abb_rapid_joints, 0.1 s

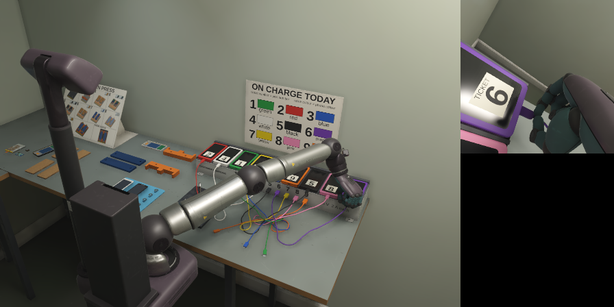R joints 29 77 2 9 -36 87 66, 634 -437 891, -14 7 -99, -14 -99 -5, 0, tips 15 39 107, 19 51 109, 7 45 63, -10 43 56, -22 42 51. Torso joints 594. Base. Camera -621 -645 1802, 76 43 -49, 49 -87 0
MoveAbsJ [29.4,77.4,2.0,9.5,-36.2,87.2,65.7], vmax, fine, tool0;
g_MoveTo 0.0;
Set_thumb [15.1,39.0,106.8];
Set_index [19.1,51.2,108.9];
Set_middle [6.8,45.2,62.8];
Set_ring [-10.1,43.0,55.8];
Set_little [-22.3,42.1,50.7];
Set_torso [593.6];
Set_base [0.0,0.0,0.0];

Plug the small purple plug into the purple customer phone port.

MoveAbsJ [29.3,76.8,2.1,10.4,-36.1,86.5,66.0], vmax, fine, tool0;
Set_thumb [20.6,61.3,89.8];
Set_index [24.2,29.9,89.6];
Set_middle [6.8,44.9,63.4];
Set_ring [-10.2,42.8,56.2];
Set_little [-21.5,41.6,51.2];
